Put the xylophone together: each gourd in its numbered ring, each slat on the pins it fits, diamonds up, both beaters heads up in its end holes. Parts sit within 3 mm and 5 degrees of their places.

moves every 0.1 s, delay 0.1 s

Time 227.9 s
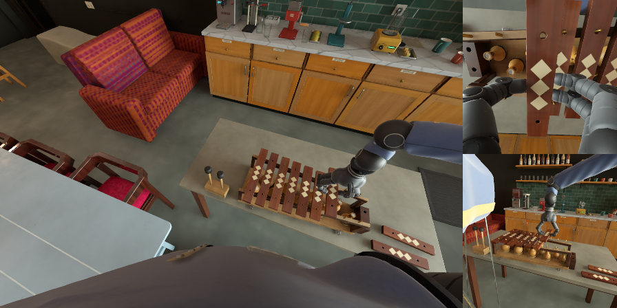C555 R617684327500600500407500537037t500470658i515529660m485529659e697554271

R502508497
hold
hold
hold
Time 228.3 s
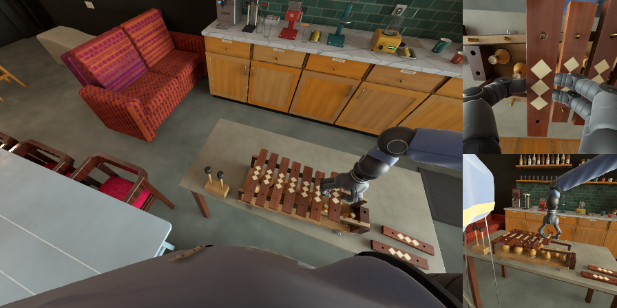C555 R620688325500600499407500537037t500470658i515529660m485529659e698555268

hold
hold
hold
hold
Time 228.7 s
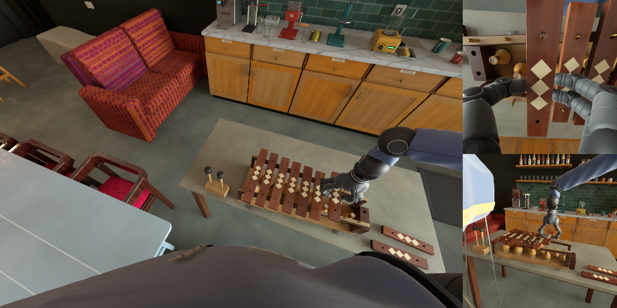C555 R620688325500600499407500537037t500470658i515529660m485529659e698555269

hold
R499501499501499500500
R499503499
R499505499501500501500
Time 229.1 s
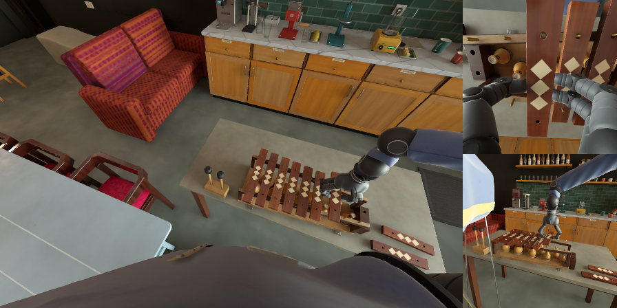C555 R620689325500600500407500536037t500470658i515529660m485529659e698556268

R499504499
R499504499
R498504499
R498504499
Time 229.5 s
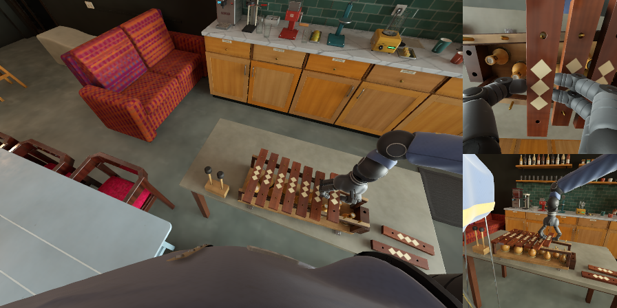C555 R619692325499600500407499537037t500470658i515529660m485529659e698557268

R499504499
R499504499
R499504499
R499504499
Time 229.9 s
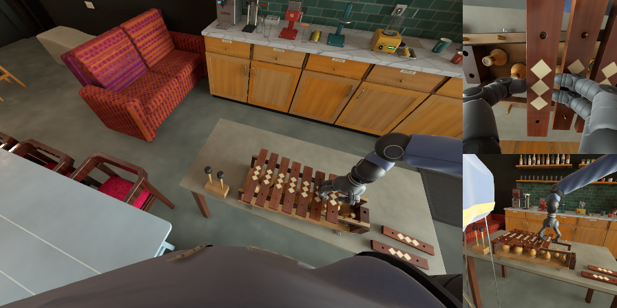C555 R619694325499600500407499537037t500470658i515529660m485529659e698557269

hold
hold
hold
Rt500506498i500494498m500494498
R499496499t500501500i500499500m500499500
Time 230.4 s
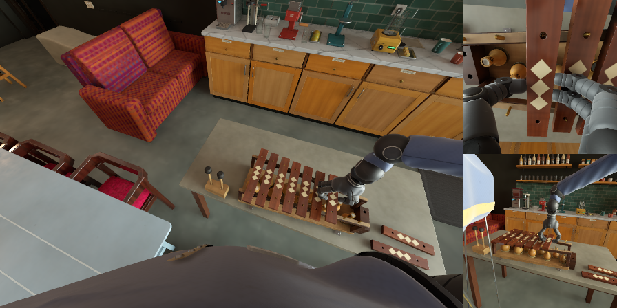C555 R620695325499600500407499537037t500470658i515529660m485529660e698558269

R499495499t500499500i500501500m500501500
R499495499t500498500i500503500m500503500
Rt500497500i500504500m500504500
Rt500496501i500504501m500504502
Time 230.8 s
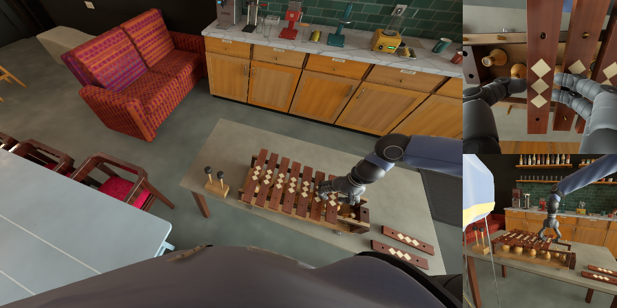C555 R620694325499600500407499537042t500468659i515532660m485532660e698558269

Rt500496501m500503501
Rt500497501i500502501m500502501
R499497500
R499490499
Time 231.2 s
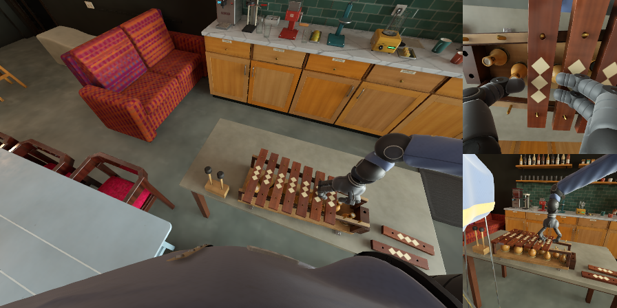C555 R620694325499600500407499537049t500464660i515535661m485535661e698558269

R501481497
R507474492
R514473488500501500500
R516481487500506500500
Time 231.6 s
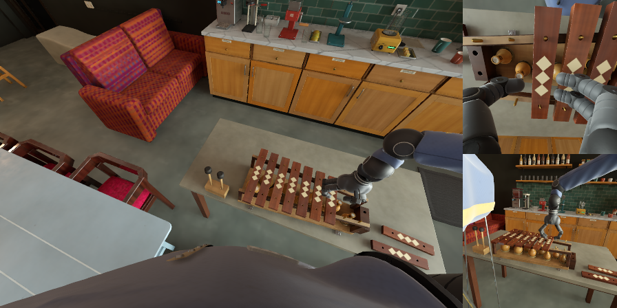C555 R622686323499600501407499537049t500463660i515535661m485535661e699556263

R516491487500512500500
R517499486500516500500
R521503485499519500500
R526506481499520500500
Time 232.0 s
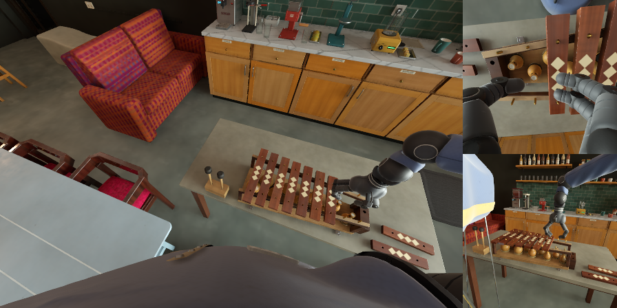C555 R629683318499600501415498552049t500463660i515535661m485535661e701555250

R530508477500520500500
R531508475500519500500
R532508475500520499500
R532509476500520499500e497502455
